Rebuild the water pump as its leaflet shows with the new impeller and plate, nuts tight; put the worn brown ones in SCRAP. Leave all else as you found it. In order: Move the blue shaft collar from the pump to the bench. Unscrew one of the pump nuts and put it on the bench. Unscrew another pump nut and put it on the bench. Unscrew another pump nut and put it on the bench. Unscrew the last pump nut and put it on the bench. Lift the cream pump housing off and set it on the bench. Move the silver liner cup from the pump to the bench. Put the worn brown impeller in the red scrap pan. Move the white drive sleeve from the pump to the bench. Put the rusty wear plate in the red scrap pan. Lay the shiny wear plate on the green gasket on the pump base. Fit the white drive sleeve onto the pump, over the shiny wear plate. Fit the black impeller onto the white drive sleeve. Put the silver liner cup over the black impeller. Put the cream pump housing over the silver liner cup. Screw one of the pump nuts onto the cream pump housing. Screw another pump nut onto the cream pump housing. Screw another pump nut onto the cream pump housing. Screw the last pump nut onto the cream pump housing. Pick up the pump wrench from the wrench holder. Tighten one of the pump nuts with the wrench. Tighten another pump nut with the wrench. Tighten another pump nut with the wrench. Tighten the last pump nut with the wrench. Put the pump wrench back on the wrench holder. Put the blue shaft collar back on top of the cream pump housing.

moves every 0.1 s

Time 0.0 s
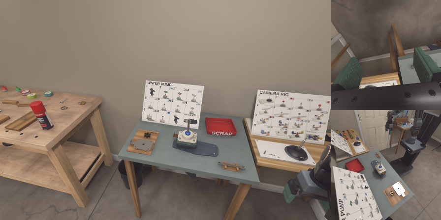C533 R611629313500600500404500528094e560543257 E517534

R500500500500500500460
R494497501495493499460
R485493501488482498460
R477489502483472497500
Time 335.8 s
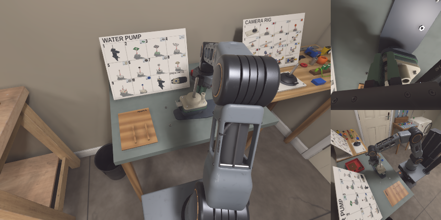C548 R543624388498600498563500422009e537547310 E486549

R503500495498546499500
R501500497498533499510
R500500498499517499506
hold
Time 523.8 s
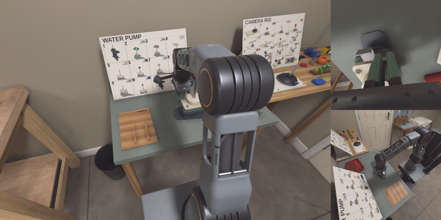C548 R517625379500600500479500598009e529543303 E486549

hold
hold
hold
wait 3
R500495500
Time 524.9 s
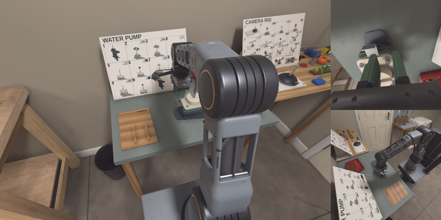C548 R516619378500600500472500596029e529542300 E486549

R500492474500475500500
R504496465500467500500
R507499460500461500500
R513501464500459500500
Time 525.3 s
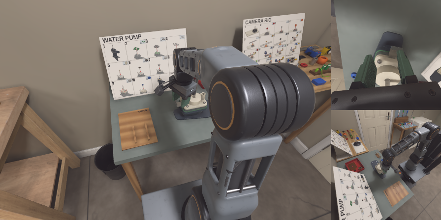C548 R518617363500600500429500571040e531538288 E486549

R520502472500458500500
R528504483501458500500
R534505492501458500500
R540506500501458499500
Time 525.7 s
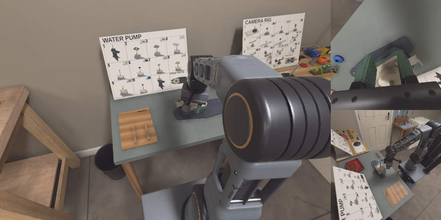C548 R530619357499600502402499518040e533536279 E486549

R544507505501458499500
R546508507501458500500
R546508508502458500500
R546507508502458500500
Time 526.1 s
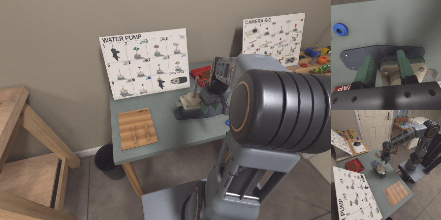C548 R549622360497600503409498458040e536537283 E486549

R546507508502458501500
R546508508502458501500
R546508508502457501500
R546507508502458502500
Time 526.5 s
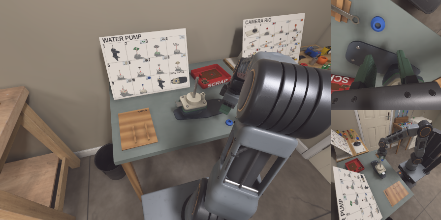C548 R568625363493600502450498413040e542539290 E486549

R546507508501458503500
R545508507501458503500
R544508507502459502500
R539507506502464502500
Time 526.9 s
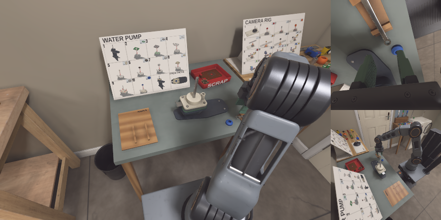C548 R586628366487599498507499400040e551544300 E486549

R532505505501471502500
R518503502500483501500
hold
R500500500
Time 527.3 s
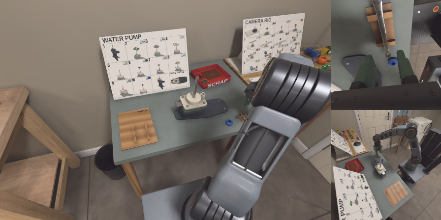C548 R593629367486599496528500404040e557547304 E486549

hold
R501501501
R505508501
R511517502500501500500
R513521503
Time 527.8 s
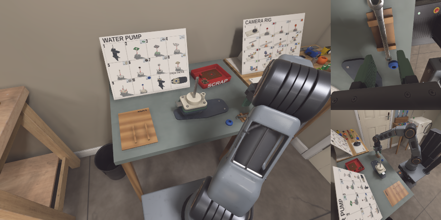C548 R595633367487599496527500404040e558549306 E486549

R512520503500501500500
R507516501
R503513500
R500510500
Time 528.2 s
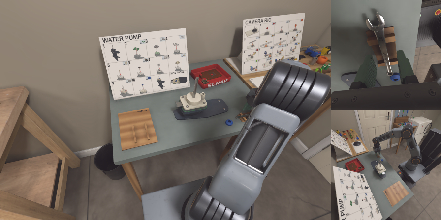C548 R598640368486599496526500403040e562552309 E486549

R500510500
hold
R500502500501501500460
hold
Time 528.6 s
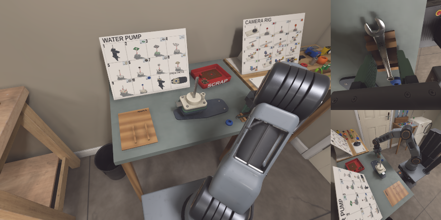C548 R598642368486599496526500403040e562553309 E486549

R500500500500500500500
R500500500
hold
hold
